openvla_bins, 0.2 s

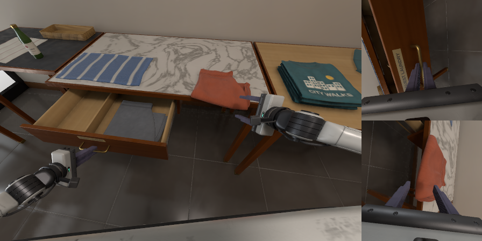R 256 -57 585, -18 -27 95, 14 -96 -25, 71. L -402 137 636, 10 -21 97, -10 97 22, 10. Base. Head -5 52. Camera 635, 0 -62 -79

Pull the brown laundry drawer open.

128 128 128 128 128 128 140 127 131 125 128 128 128 0 128 128 128 128 128
